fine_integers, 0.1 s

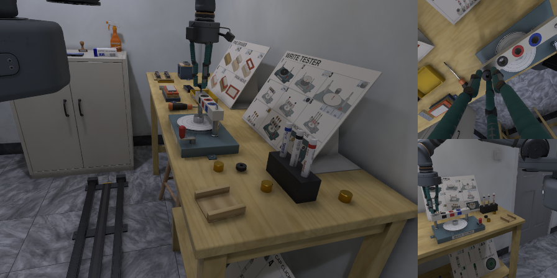R 695 106 148, 0 0 -100, -54 -84 0, 26. Base. Camera -30 -422 348, 76 50 -42, 58 -82 6
69501,10598,14837,30149,-8801,-37,2621,0,0,0

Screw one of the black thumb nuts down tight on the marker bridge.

69501,10598,14737,30148,-8801,-35,0,5,6,0
